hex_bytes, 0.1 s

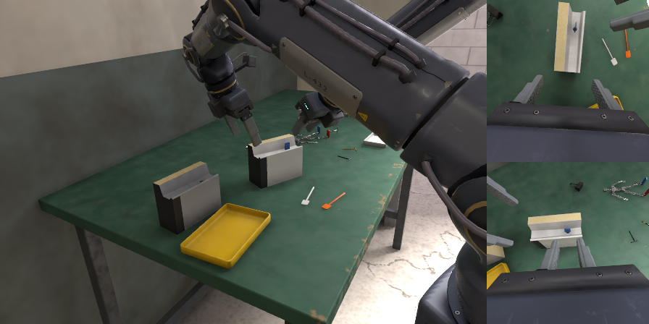R 129 255 773, -36 71 60, 86 0 51, 30. L -9 265 772, 32 93 19, 51 0 -86, 85. Camera 405, -2 40 92, 100 5 0

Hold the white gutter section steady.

8027FC7F8800800800BA38028037FC8008008003A3
